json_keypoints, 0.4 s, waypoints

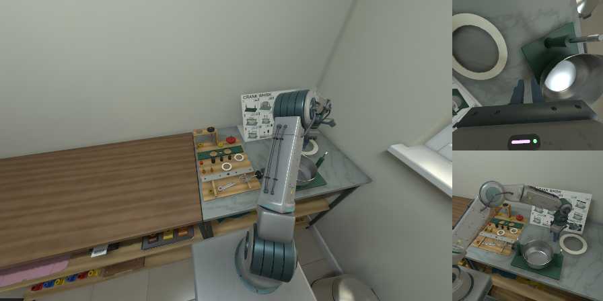R 473 -420 130, -9 3 -100, -93 36 10, 15. Base. Head -14 46. Camera 2 131 696, 68 -17 -72, -25 -97 0
{"arm": {"points": [484.5, -422.9, 249.3, 489.3, -426.0, 128.2, 457.2, -413.4, 131.5]}, "base": [0.0, 0.0, 0.000], "head": [-0.248, 0.799]}

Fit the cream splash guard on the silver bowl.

{"arm": {"points": [502.2, -508.3, 163.8, 530.6, -519.0, 43.7, 473.0, -497.0, 43.9]}}
